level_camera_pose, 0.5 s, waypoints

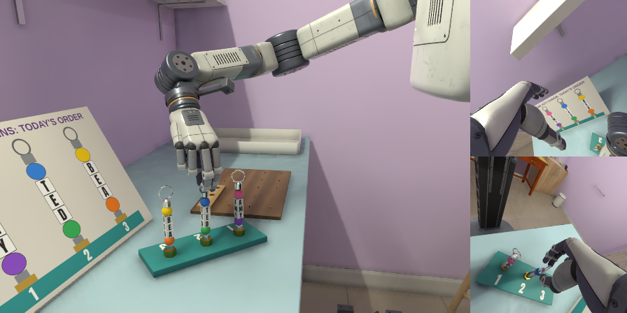R -61 221 642, -1 100 0, 41 0 -91, 22, tips 15 27 124, 24 64 125, 6 63 125, -10 40 66, -21 39 60. L -215 -132 643, 0 100 0, 98 0 -21, 96, tips 15 12 123, 21 -106 124, 4 -106 125, -13 -107 122, -28 -104 102. Camera 364, 0 26 97, 100 2 0
R485555411499600500541500409022t500500500i500500500m500500500r500500500l500500500 L446467411500600500598500479096t500500500i500500500m500500500r500500500l500500500

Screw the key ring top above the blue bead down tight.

R485555411500600499591499458010t500506500i500495500m500494500r500500498
